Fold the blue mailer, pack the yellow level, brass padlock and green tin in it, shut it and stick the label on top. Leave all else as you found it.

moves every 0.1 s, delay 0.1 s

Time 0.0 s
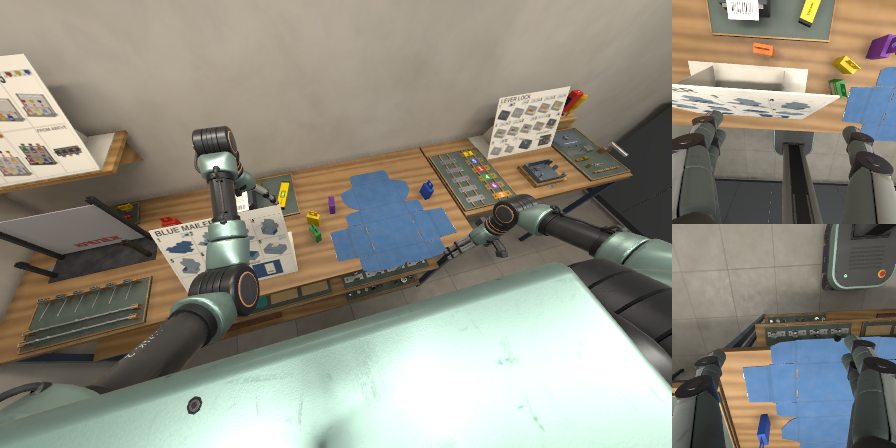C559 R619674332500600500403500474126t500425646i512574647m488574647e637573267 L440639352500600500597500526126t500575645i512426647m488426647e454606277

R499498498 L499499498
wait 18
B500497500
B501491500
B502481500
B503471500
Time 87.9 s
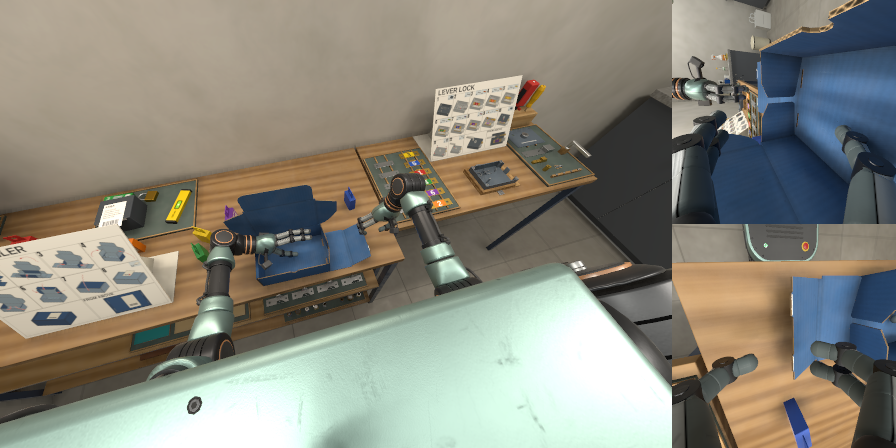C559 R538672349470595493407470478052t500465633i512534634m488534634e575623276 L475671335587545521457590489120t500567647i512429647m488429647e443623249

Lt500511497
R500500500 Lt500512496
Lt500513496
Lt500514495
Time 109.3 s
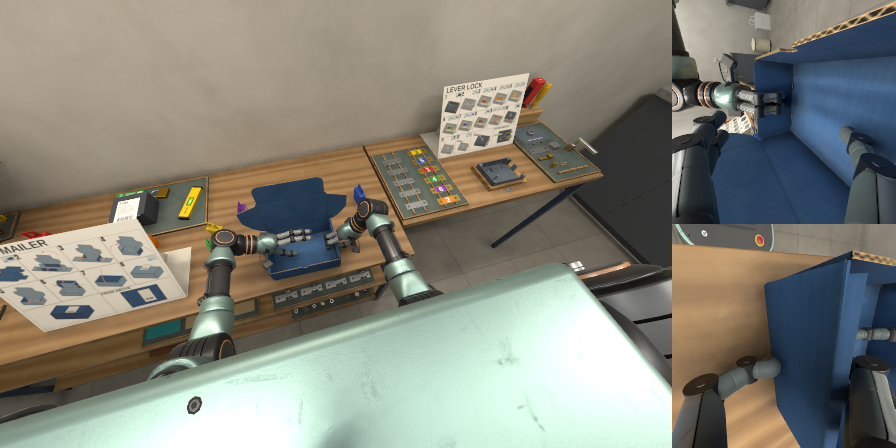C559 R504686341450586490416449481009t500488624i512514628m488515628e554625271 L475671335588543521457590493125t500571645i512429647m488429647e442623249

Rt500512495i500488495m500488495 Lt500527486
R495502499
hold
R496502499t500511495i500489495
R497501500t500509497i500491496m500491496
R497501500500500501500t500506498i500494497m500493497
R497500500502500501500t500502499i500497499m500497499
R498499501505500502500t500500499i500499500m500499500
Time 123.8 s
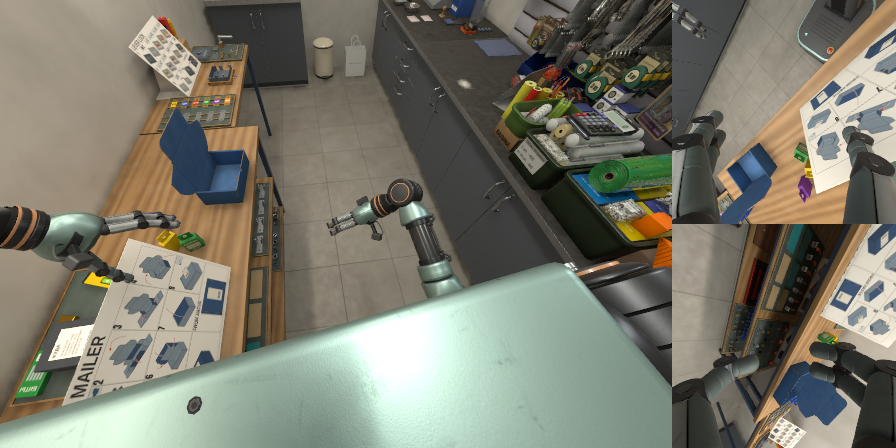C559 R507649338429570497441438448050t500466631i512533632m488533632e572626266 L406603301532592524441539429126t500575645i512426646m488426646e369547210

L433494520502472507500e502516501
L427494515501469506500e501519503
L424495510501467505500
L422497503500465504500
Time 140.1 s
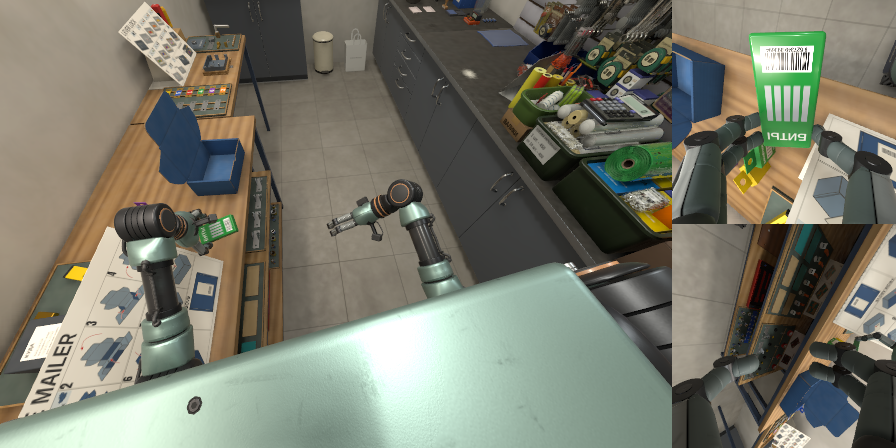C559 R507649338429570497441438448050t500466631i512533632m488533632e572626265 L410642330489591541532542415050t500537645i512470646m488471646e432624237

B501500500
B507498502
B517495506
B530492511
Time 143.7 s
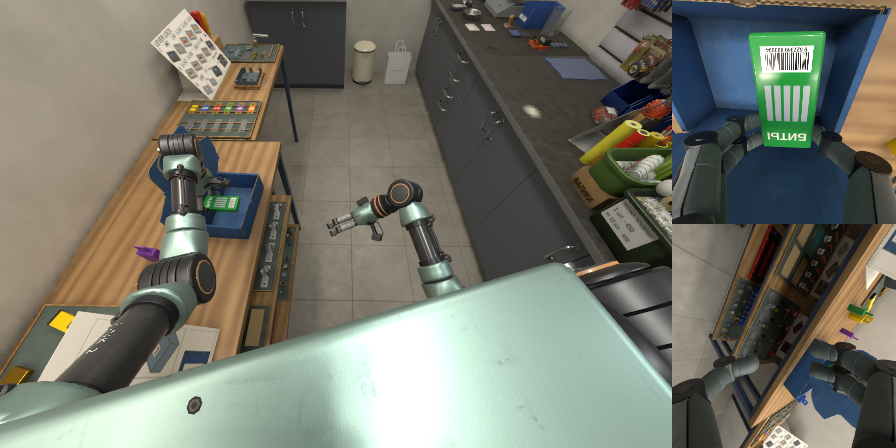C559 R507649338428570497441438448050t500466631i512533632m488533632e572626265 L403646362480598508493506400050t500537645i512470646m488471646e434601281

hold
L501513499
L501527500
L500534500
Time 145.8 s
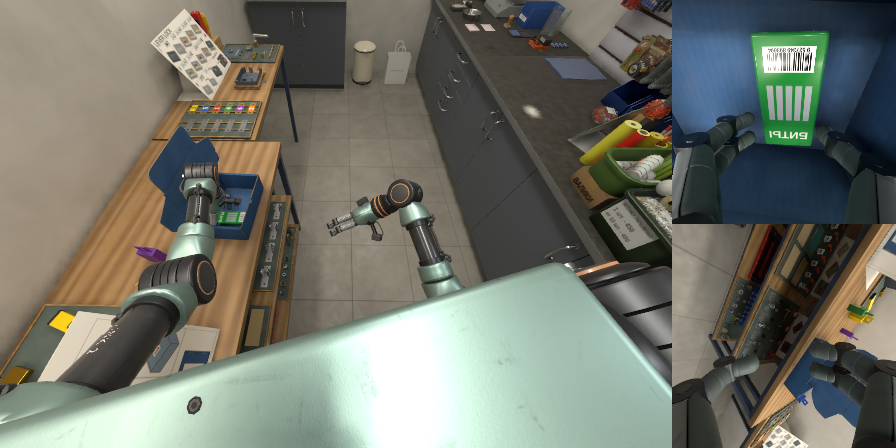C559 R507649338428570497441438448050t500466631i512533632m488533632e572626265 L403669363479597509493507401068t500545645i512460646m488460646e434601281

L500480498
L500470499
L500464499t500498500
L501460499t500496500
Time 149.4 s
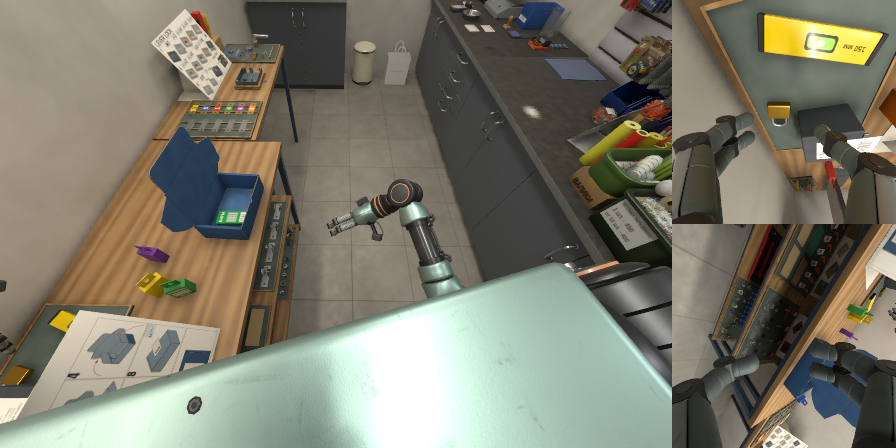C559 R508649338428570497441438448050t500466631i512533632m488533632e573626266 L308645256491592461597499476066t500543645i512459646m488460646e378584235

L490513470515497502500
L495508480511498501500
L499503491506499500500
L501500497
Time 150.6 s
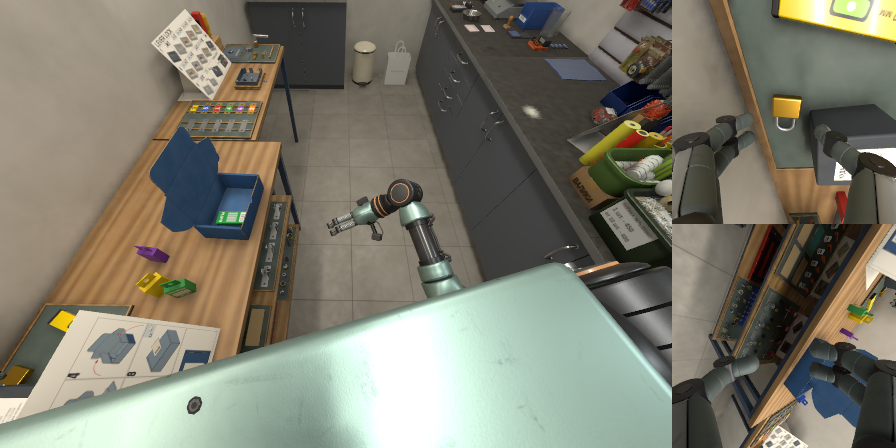C559 R508649338429570497441438448050t500466631i512533632m488533632e573626266 L304650245491597479598505480066t500543645i512459646m488460646e374576213

hold
L501511496
L500524493500501500500
L500529493
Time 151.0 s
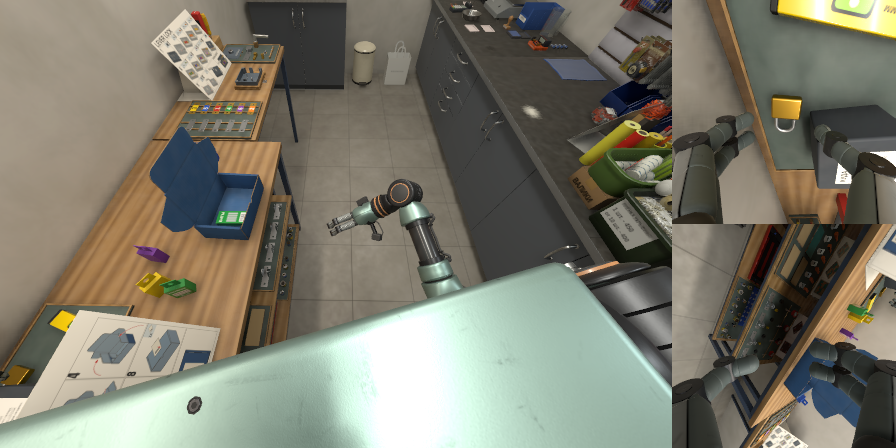C559 R507649338429570497441438448050t500466631i512533632m488533632e572626266 L304653244491597479598505480066t500543645i512459646m488460646e374577214

L500525495
L501522496
L502520497
L501516498
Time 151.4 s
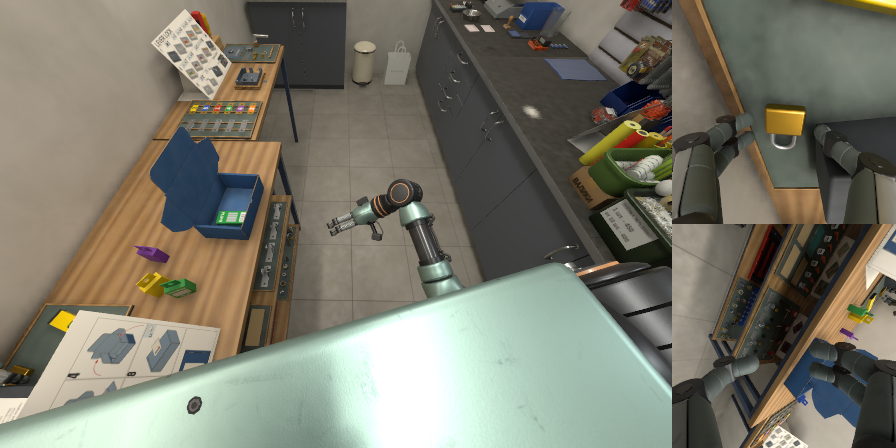C559 R508649338429570497441438448050t500466631i512533632m488533632e573626266 L304664242491597479598505479066t500543645i512459646m488460646e377584219

L501512498
hold
L501502499t500499501
hold
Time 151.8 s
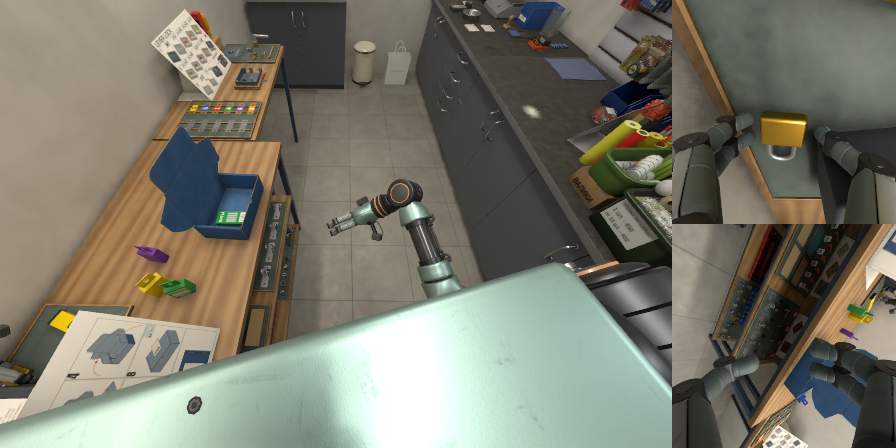C559 R507649338428570497441438448050t500466631i512533632m488533632e572626266 L303668242491597479598505479066t500542645i512459646m488460646e377586223

Lt500495501i500504500m500504500
L501502499t500495500i500505500m500505500
Lt500495500i500505500m500505500
Lt500495500i500505500m500505500
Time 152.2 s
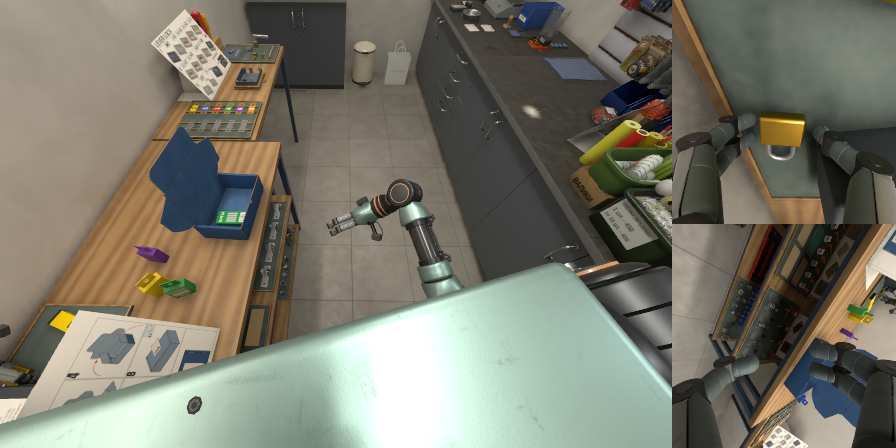C559 R507649338428570497441438448050t500466631i512533632m488533632e572626266 L303668242491597479598504479061t500541645i512463646m488463646e377586224

Lt500495500i500505500m500505500
Li500505500m500505500
Lt500495500i500505500m500499500
Lt500495500i500505500
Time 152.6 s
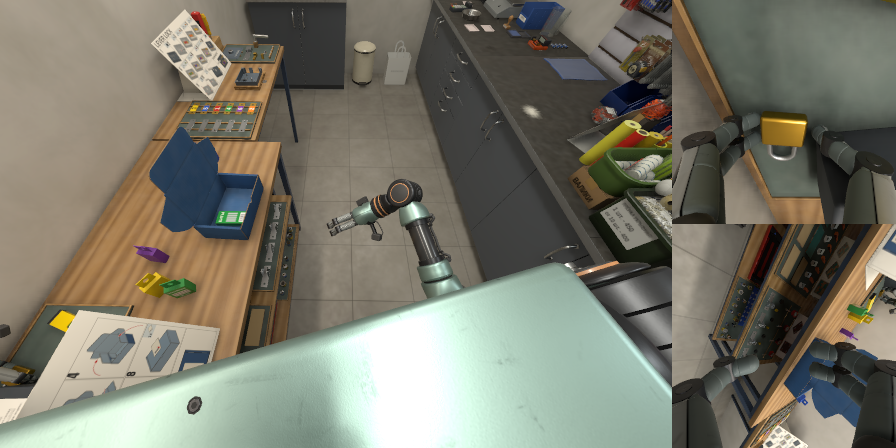C559 R507649338428570497441438448050t500466631i512533632m488533632e572626266 L303668242491597479598504479055t500540645i512467647m488467647e377586224

Lt500495500i500505500
Lt500496500i500502500m500503500
Lt500489498i500507498m500510498
Lt500481496i500513497m500516497
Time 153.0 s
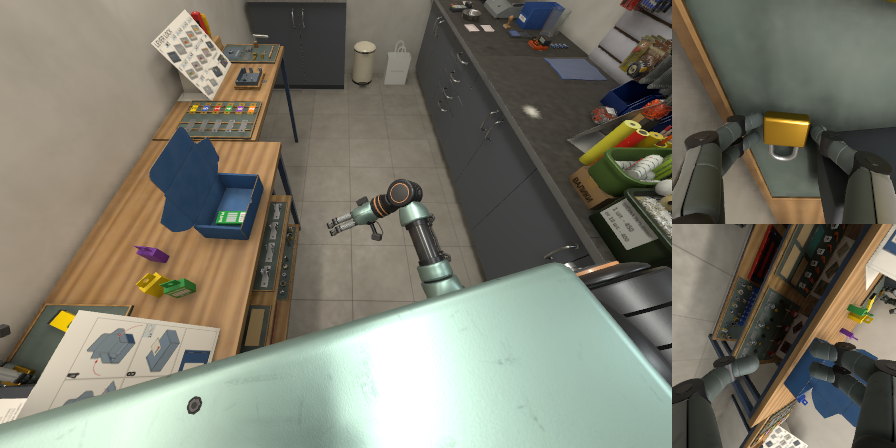C559 R507649338428570497441438448050t500466631i512533632m488533632e572626266 L303668242491597479598505479053t500538645i512470647m488467646e377586224

Lt500480495i500515496m500515497
Lt500480495i500515496m500514497
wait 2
L500485501i500515497
L500471503
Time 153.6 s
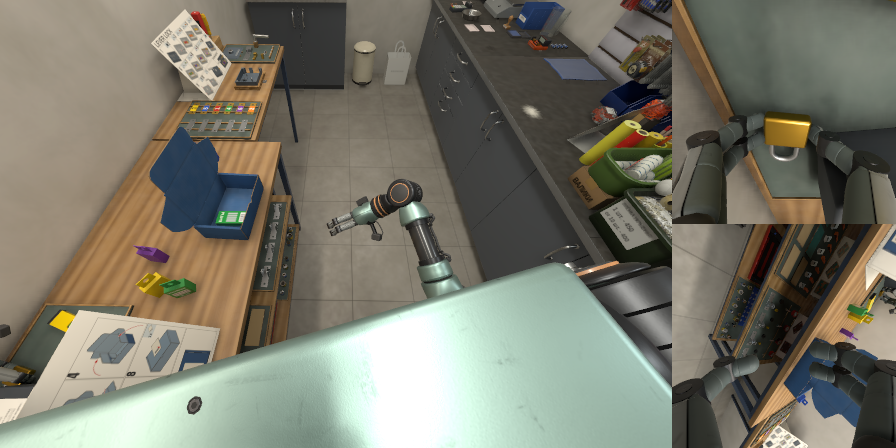C559 R507649338428570497441438448050t500466631i512533632m488533632e572626266 L303668242491597479598505479045t500534645i512473646m488472646e377586223

L500473502
L503486500
hold
hold
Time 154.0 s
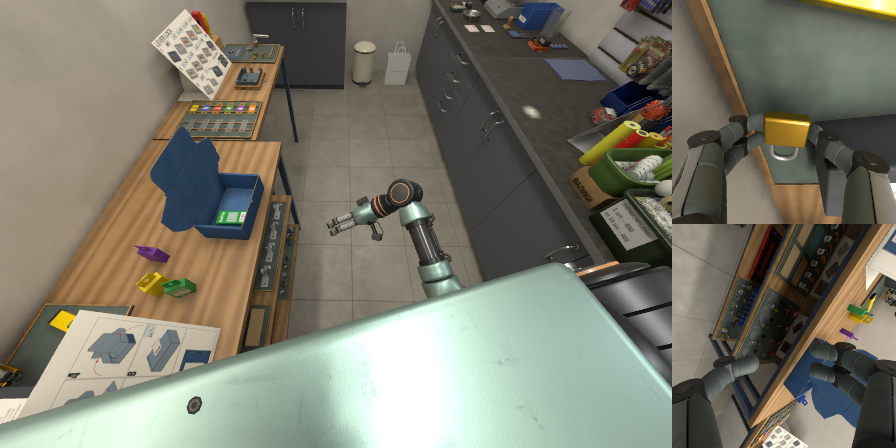C559 R508649338429570497441438448050t500466631i512533632m488533632e573626266 L304661243491597479598505479045t500533645i512472646m488471646e376582218

hold
hold
hold
L502498500
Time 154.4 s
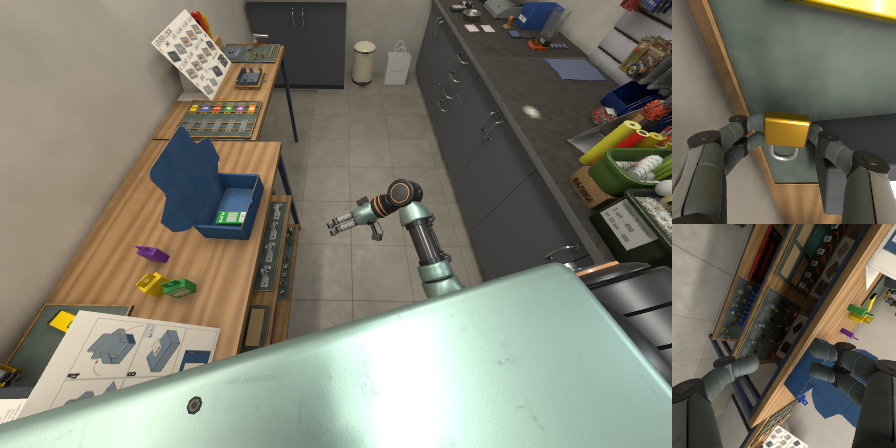C559 R508649338429570497441438448050t500466631i512533632m488533632e573626266 L304661243491597479598505479045t500533645i512472646m488471646e376582217

hold
hold
hold
R501497499 L501495499
R501491499e499491500 L501489499e500492501
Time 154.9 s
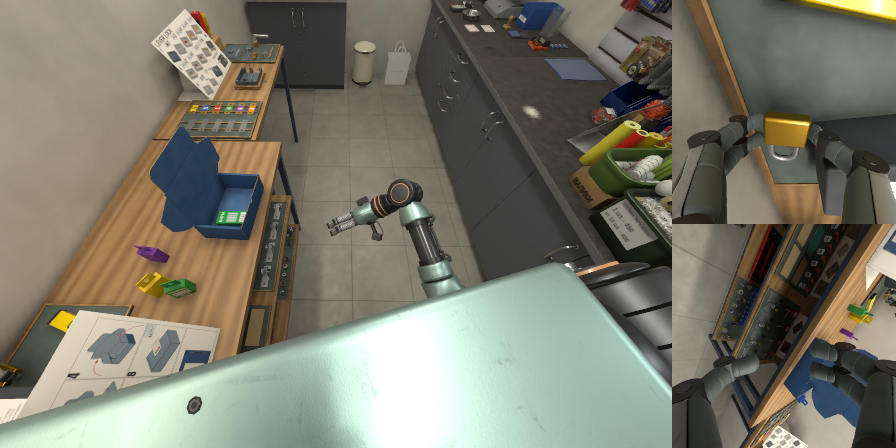C559 R508649338429570497441438448050t500466631i512533632m488533632e573626266 L304661243491597479598505479045t500533645i512472646m488471646e376582217

R501482499e499482501 L501480499e500483501
R502476500e499478501 L502474499e500477500
R502474499e500478502 L502472499e499476498
R502475499e499479502 L502473499e499477499
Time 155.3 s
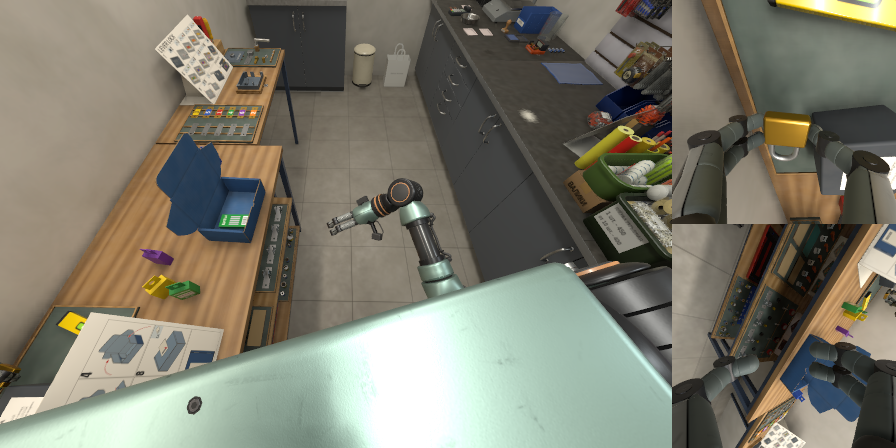C559 R508648338429570497441438448050t500466631i512533632m488533632e573627266 L304660243490597479598505479045t500533645i512472646m488471646e376583217

R501479499e499479501 L502477499e500480501
R501485500e498480499 L502484500e502484505
hold
hold
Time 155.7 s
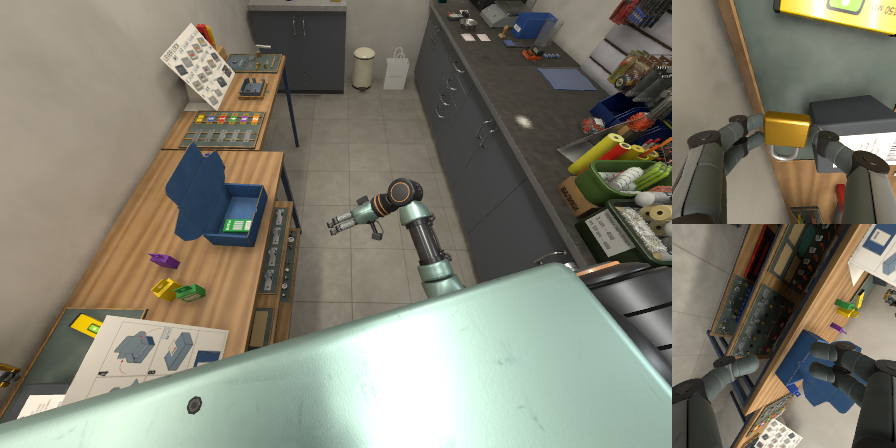C559 R508649338429570497441438448050t500466631i512533632m488533632e573627266 L304661244490597479598505479045t500533645i512472646m488471646e376583217

hold
L501496499
hold
B502499501
B510495504
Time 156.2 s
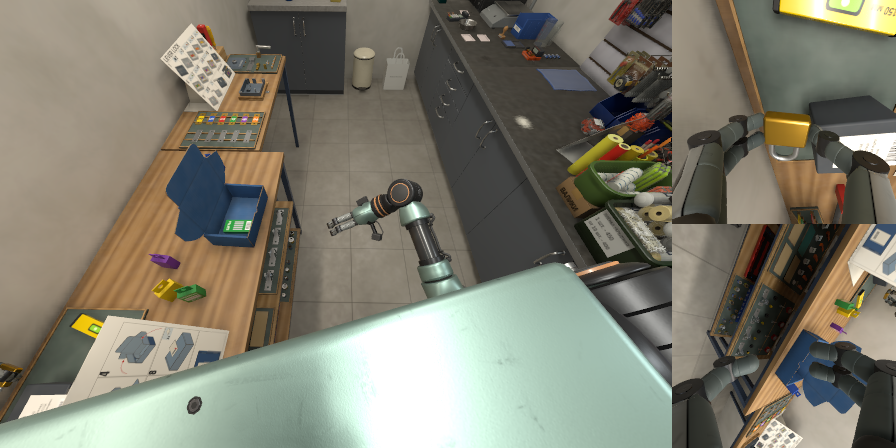C559 R508649338429570497441438448050t500466631i512533632m488533632e573626266 L304661243491597479598505479045t500533645i512472646m488471646e376582217

B524487509
B538480515
B546476518
B548476518
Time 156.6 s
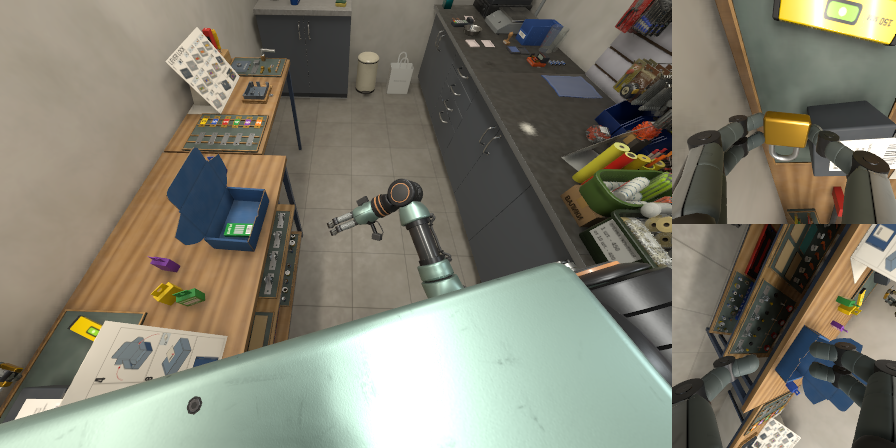C558 R508648340429570498441438448050t500466631i512533632m488533632e574626269 L304661245491598480598505479045t500533645i512472646m488471646e377583220

B543478516
B531484513
B516491507
hold
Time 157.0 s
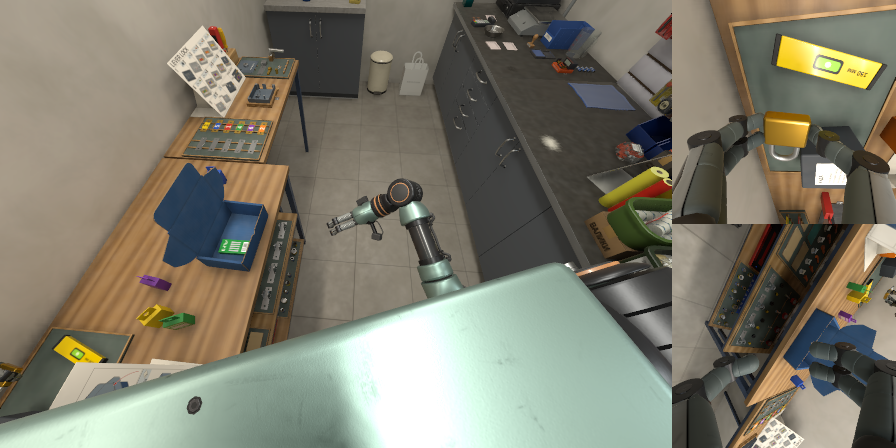C559 R507649337428570496441437449050t500466631i512533632m488533632e572626262 L303660242490597479598505479045t500533645i512472646m488471646e376582214

hold
hold
hold
hold
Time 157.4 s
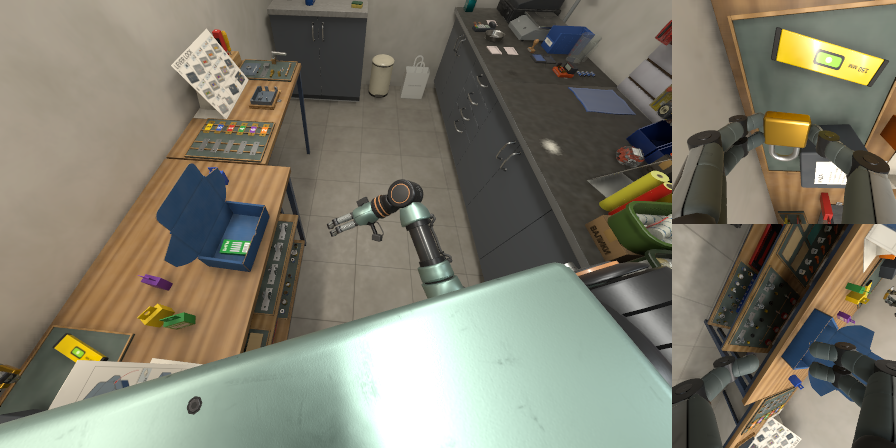C558 R508648338429570497441438448050t500466631i512533632m488533632e573626267 L303661244490597480598505479045t500533645i512472646m488471646e376582219

hold
hold
hold
hold
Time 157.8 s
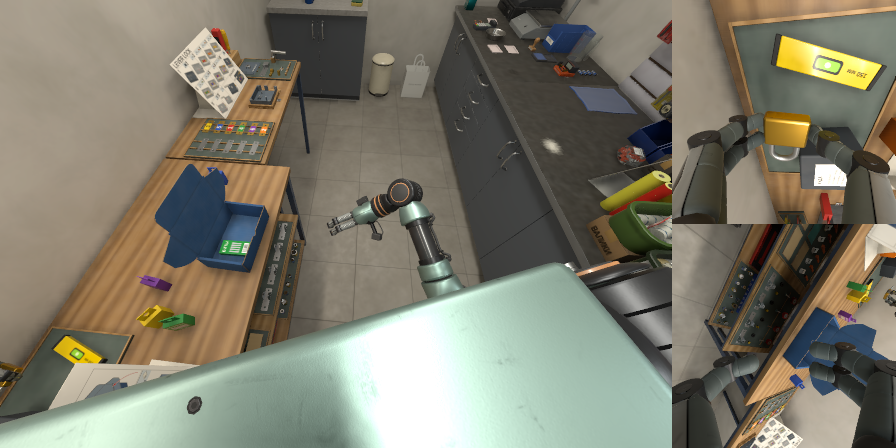C559 R508649338429570497441438448050t500466631i512533632m488533632e573626265 L304661243491597479598505479045t500533645i512472646m488471646e376582217

Lt500481496i500516496m500515497
L505496502499501500500
L516493511497504500500
L529488519495508501500
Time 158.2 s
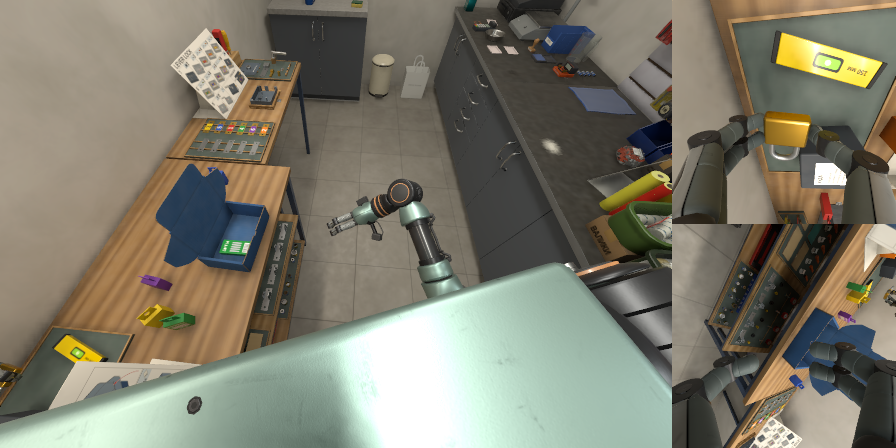C559 R508649338429570497441438448050t500466631i512533632m488533632e573626266 L304660244490597479598505479045t500534645i512473646m488472646e376582217

L540484524494511502500
L547482526493513502500
L550480528494514503500
L550479529495515505500
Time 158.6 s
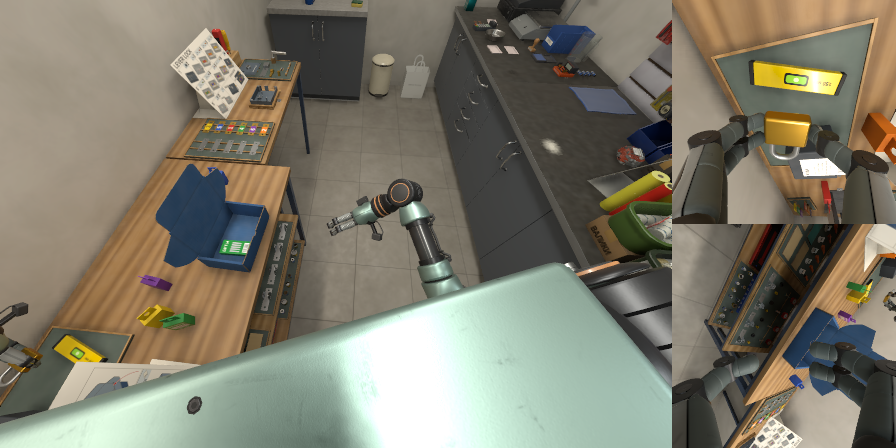C559 R508649338429570497441438448050t500466631i512533632m488533632e573626266 L318655253484595473593505464044t500534645i512473646m488472646e376580209

L550479529497515505500
L551479530499516505500
L550480529501516505500
L551480528503517505500
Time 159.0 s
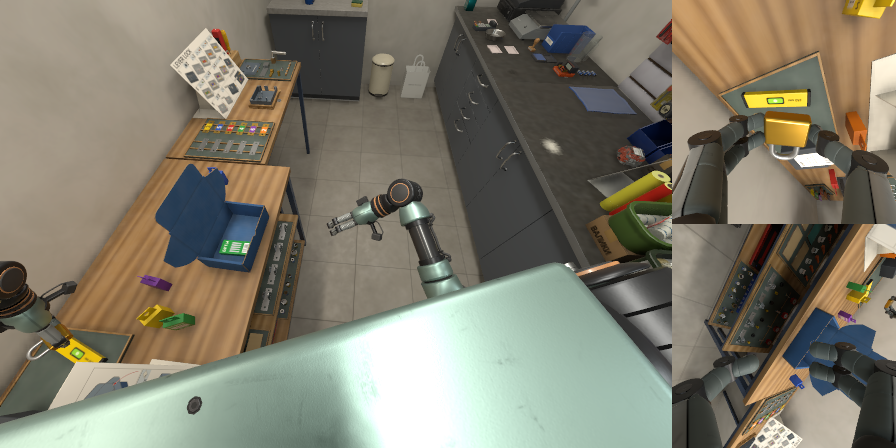C559 R508649338429570497441438448050t500466631i512533632m488533632e573626266 L338647266471592473582510444044t500534645i512473646m488472646e377579206

L549481527505517504500
L551481527506518503500
L550481526507517501500
L551481525508517500500
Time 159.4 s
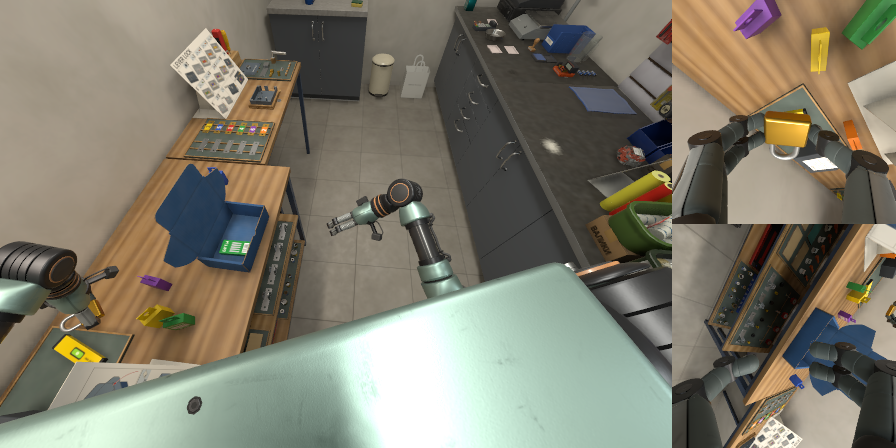C559 R507649338429570497441438448050t500466631i512533632m488533632e572626266 L359640278460591488565519426044t500534645i512473646m488472646e380586206

L550482524508518499500
L550482524508518499500
L551482525509519498500
L549483526508520497500
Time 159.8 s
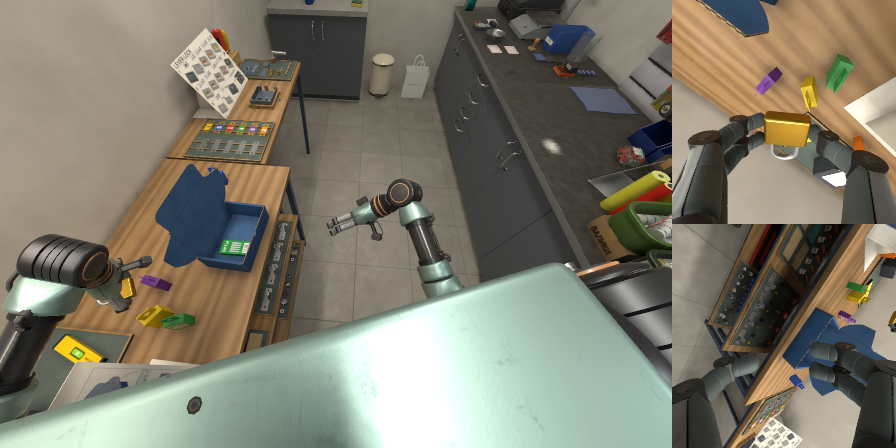C559 R507649338429570497441438448050t500466631i512533632m488533632e572626266 L380633290460591509544528414044t500534645i512473646m488472646e390601209

L548485529508521496500
L546488533507522496500
L542494539505523496500
L535501543503522497500
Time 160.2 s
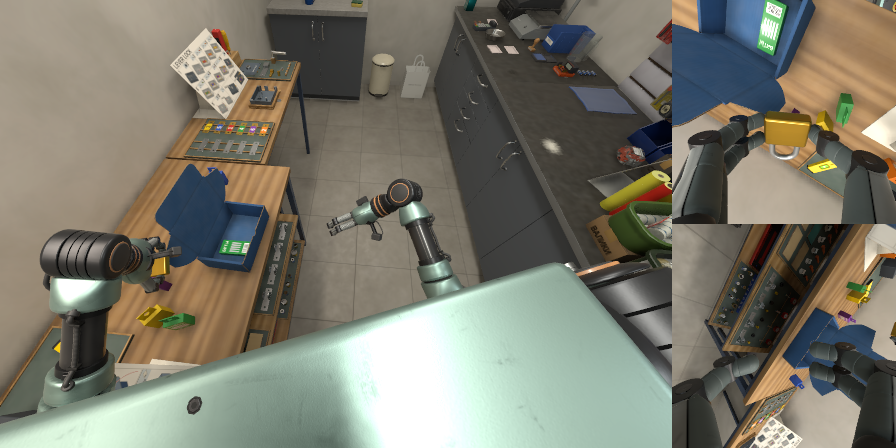C559 R507649338429570497441438448050t500466631i512533632m488533632e572626266 L400627303471591530518536409044t500534645i512473646m488472646e410618219

L529509548500522498500
L523515549498521500500
L518522549495519501500
L514526547494517503500
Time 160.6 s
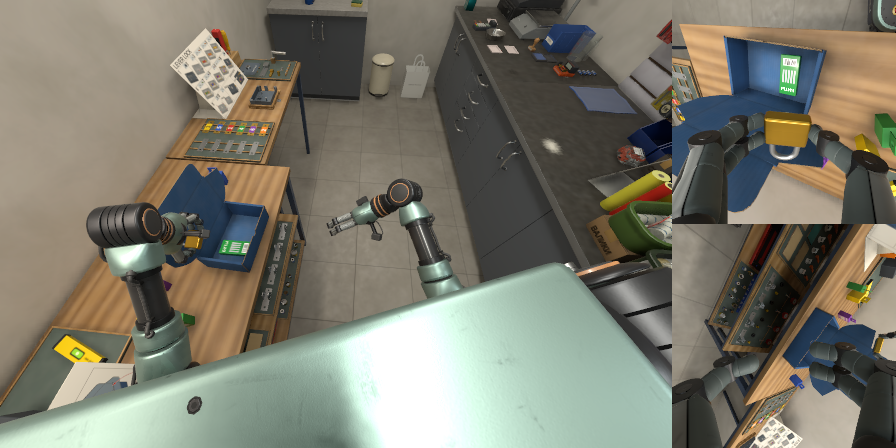C559 R507649338429570497441438448050t500466631i512533632m488533632e572626266 L412631323485591537490536407044t500534645i512473646m488472646e433625238

L511531548492517504500
L508534546491516505500
L504537543490516506500
L502540540489515507500
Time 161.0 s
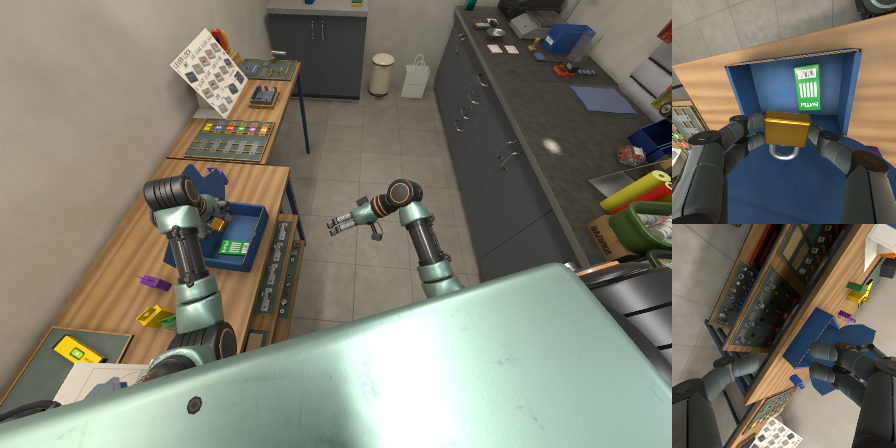C559 R507649338429570497441438448050t500466631i512533632m488533632e572626265 L417644343488595530467524409044t500534645i512473646m488472646e444620255

L501538533490513507500
L500530523492511506500
L499518512495507503500
hold
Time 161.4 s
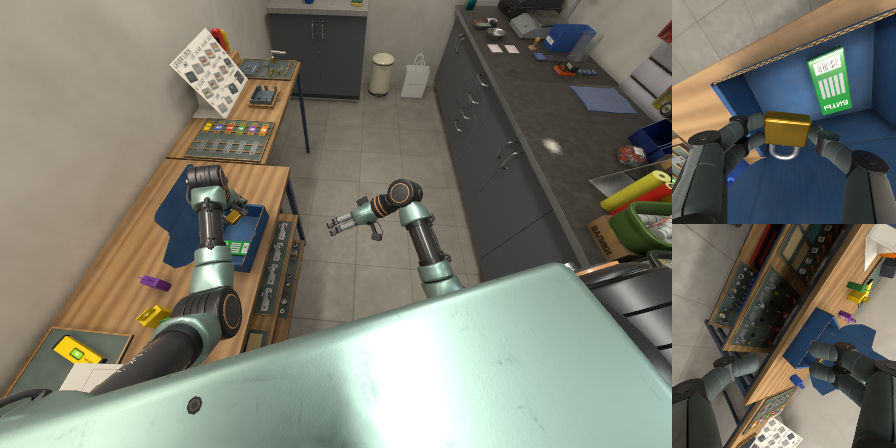C559 R507649338428570497441438448050t500466631i512533632m488533632e572626265 L419660357484597518447507415045t500534645i512473646m488472646e445612269

hold
hold
hold
hold
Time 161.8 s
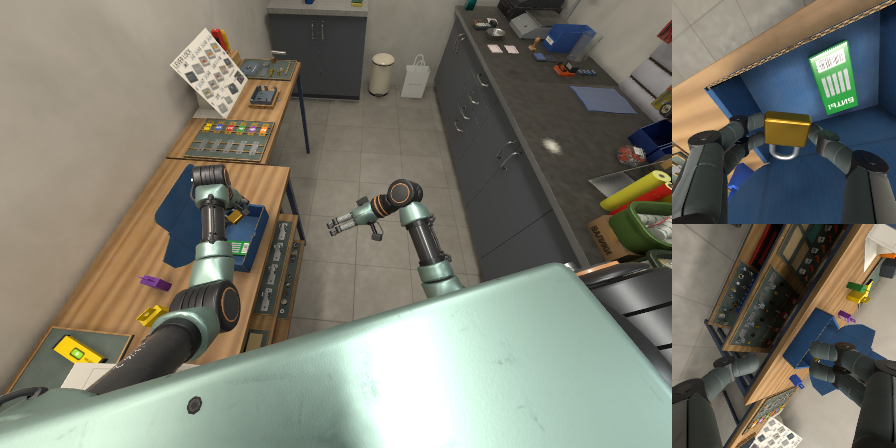C559 R507649338428570497441438448050t500466631i512533632m488533632e572626265 L418662358484597516445505416045t500534645i512473646m488472646e444611271

L499499499
hold
hold
hold
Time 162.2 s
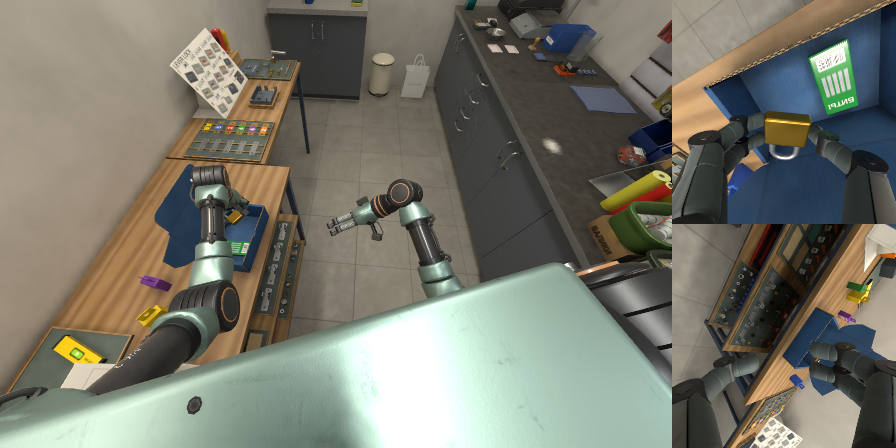C559 R507649338428570497441438448050t500466631i512533632m488533632e572626265 L418662358484597516446505416045t500534645i512473646m488472646e444611271

L499513498500500501500
L499527498
L499534498
L499533499
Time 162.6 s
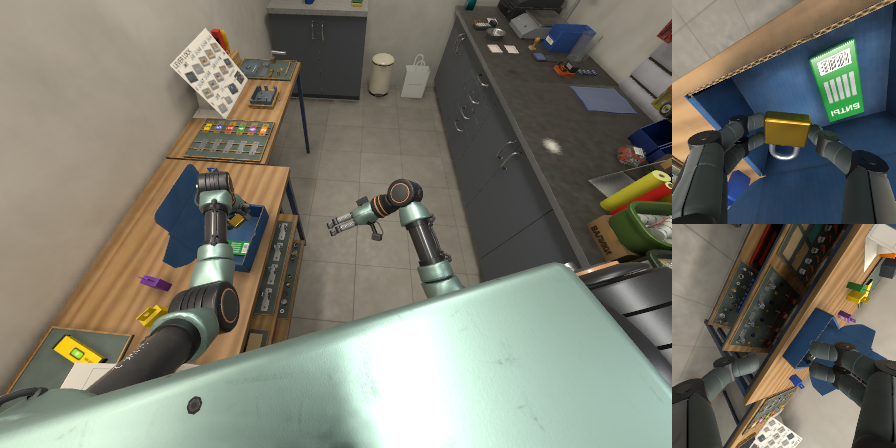C559 R507649338428570497441438448050t500466631i512533632m488533632e572626265 L418670358483597516446505416045t500534645i512473646m488472646e444612271

L500531499
L500526498501500500500
L500519498
L501512498
